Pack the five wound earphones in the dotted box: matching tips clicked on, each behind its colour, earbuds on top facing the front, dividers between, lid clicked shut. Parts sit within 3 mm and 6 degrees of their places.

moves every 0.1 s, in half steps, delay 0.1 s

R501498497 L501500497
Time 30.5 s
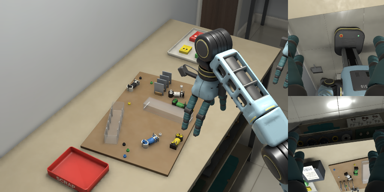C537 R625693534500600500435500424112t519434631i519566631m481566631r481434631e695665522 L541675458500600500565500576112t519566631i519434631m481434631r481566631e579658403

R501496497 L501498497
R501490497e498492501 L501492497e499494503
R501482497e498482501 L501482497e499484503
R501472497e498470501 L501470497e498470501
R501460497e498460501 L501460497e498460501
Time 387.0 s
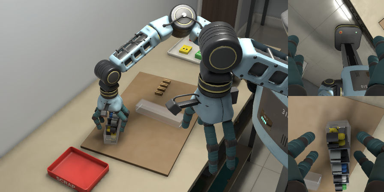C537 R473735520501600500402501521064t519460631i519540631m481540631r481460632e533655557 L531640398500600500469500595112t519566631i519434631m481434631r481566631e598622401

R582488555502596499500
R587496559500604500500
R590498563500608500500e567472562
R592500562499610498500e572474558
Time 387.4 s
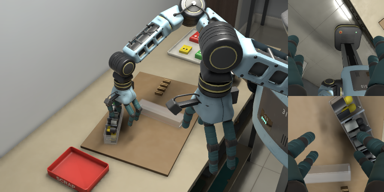C537 R484733528500600500425500566064t519460631i519540631m481540631r481460632e542650567 L531640398500600500469500595112t519566631i519434631m481434631r481566631e598622401

R592500562499610498500e574474551
R592500562501610497500
R592500562501610497500
R592500562501610497500e582464525
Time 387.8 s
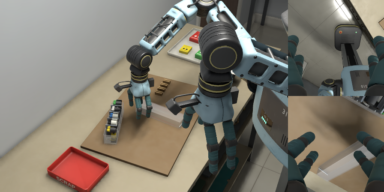C537 R498733538499600499475501597064t519460631i519540631m481540631r481460632e554645577 L531640398500600500469500595112t519566631i519434631m481434631r481566631e598623401

R592500562501610497500e584456512
R584506556501600497500e573456499
R571520548501584497500e552464493
R552530535501562497500
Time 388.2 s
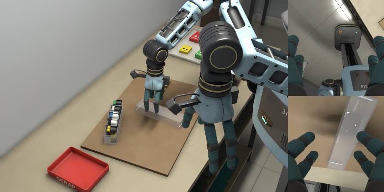C537 R512734548499600499531501595064t519460631i519540631m481540631r481460632e568639580 L531640398500600500469500595112t519566631i519434631m481434631r481566631e598623401

R532536521501538497500
R516528511
R508518504
hold
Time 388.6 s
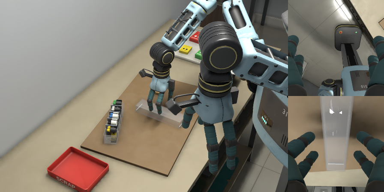C537 R517739551500600499551501586064t519460631i519540631m481540631r481460632e571637579 L531640398500600500469500595112t519566631i519434631m481434631r481566631e598623401

hold
hold
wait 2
R500506500501502502500
R497514499
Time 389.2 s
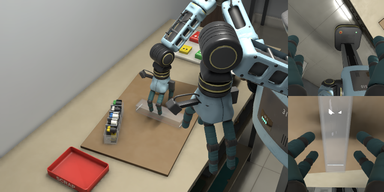C537 R517740551500600499551500586064t519460631i519540631m481540631r481460632e570637579 L531640398500600500469500595112t519566631i519434631m481434631r481566631e598623401

R497528499501504502500
R497538499
R500538500
R500530500
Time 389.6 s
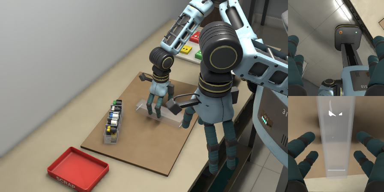C537 R516745551500600500552500585064t519460631i519540631m481540631r481460632e567638579 L531640398500600500469500595112t519566631i519434631m481434631r481566631e598623401

R502518499
hold
hold
hold
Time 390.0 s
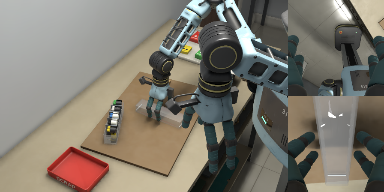C537 R516748551500600500553500585064t519460631i519540631m481540631r481460632e565640579 L531640398500600500469500595112t519566631i519434631m481434631r481566631e598623401

hold
Rt500505500i500495500m500496500r500504500
hold
Rt500505500i500495500m500495500
R502498499t500505500i500495500m500495500r500504500
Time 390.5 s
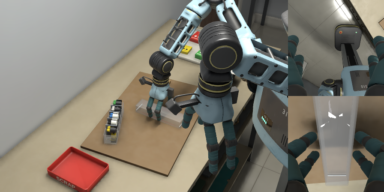C537 R516748551500600500553500585056t519464631i519536631m481537632r481463632e565640579 L531640398500600500469500595112t519566631i519434631m481434631r481566631e598623401

Rt500505500i500495500m500495500r500505500
Rt500505500i500495500m500495500
Rt500501500i500499500m500495500r500505500
Rm500500499r500505500
Ri500498499m500498499r500502499
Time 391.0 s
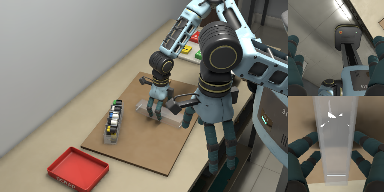C537 R516748551500600500553501585050t519467631i519533631m481533632r481467632e565640579 L531640398500600500469500595112t519566631i519434631m481434631r481566631e598623401

Rt500511498i500484497m500484497r500515497
Rt500520495i500470491m500470491r500528491
Rt500525492i500463486m500462486r500536486
R502494499
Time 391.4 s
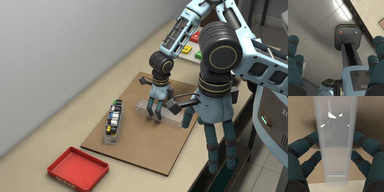C537 R516748551500600500553501585045t519470631i519530631m481530631r481470631e565640579 L531640398500600500469500595112t519566631i519434631m481434631r481566631e598623401

R502486499
R502470499
R502452499
R502434499
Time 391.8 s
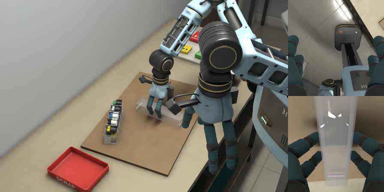C537 R516745551499600500553501585043t519471630i519530631m481530631r481471631e566639579 L531640398500600500469500595112t519566631i519434631m481434631r481566631e598623401

R502422499
R499420496499496498500
R492426494501486497500
R475440489501466497500e501502504
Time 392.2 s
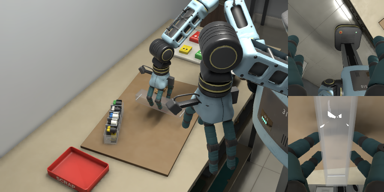C537 R516734551499600500552501586043t519471630i519530631m481530631r481471631e573636579 L531640398500600500469500595112t519566631i519434631m481434631r481566631e598623401

R459462484500442500500e475518508
R445478480500422500500
R435490477500410500500
R431496477500404500500
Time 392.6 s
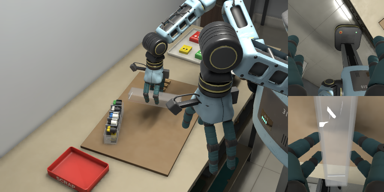C537 R509728549500600500523500597043t519471630i519530631m481530631r481471631e571638580 L531640398500600500469500595112t519566631i519434631m481434631r481566631e598623401

R429498475498402501500
R429498475498400501500e434540492
R429498475499400503500e437532481
R428500473499398503500e438524472
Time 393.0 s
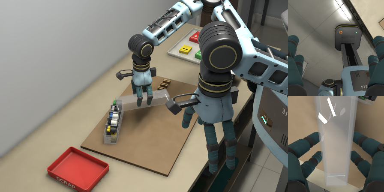C537 R497727545501600500470500595043t519471630i519530631m481530631r481471631e561645581 L531640398500600500469500595112t519566631i519434631m481434631r481566631e598622401

R428500473499398503500
R427498472498398501500
R428498473498400501500
R430500473499402503500
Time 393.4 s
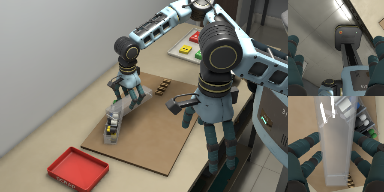C537 R486728541502600500424501565043t519471630i519530631m481530631r481471631e551649576 L531640398500600500469500595112t519566631i519434631m481434631r481566631e598623401

R435504475497408503500
R444506479499422503500
R461508484499444503500
R477508489499464503500
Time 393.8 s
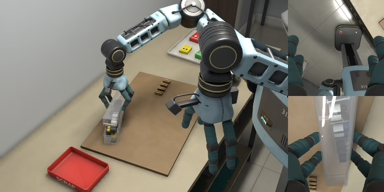C537 R475728538501600500403501522043t519471630i519530631m481530631r481471631e543652570 L531640398500600500469500595112t519566631i519434631m481434631r481566631e598623401

R489504493
hold
hold
hold
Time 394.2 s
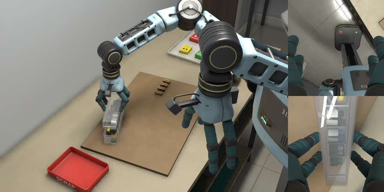C537 R473729537501600499401501511043t519471630i519530631m481530631r481471631e540654568 L531640398500600500469500595112t519566631i519434631m481434631r481566631e598623401

hold
R502504499
R502510499
R501518502498500494500
R499522503496500489500
R497526503496500487500
